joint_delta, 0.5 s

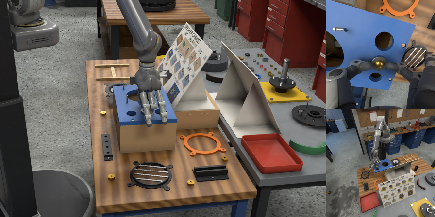R joints 61 49 -5 97 -5 37 29, 296 -532 952, -1 -5 -100, -29 -96 5, 35, tips 0 -34 158, 30 117 163, 0 25 160, -30 118 163. Torso joints 918. Base. Camera -520 -1633 1694, 56 68 -47, 79 -61 5

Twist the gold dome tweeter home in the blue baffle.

R484504480496519509551485t500503499i500498502m500491496r500498501 B500500500
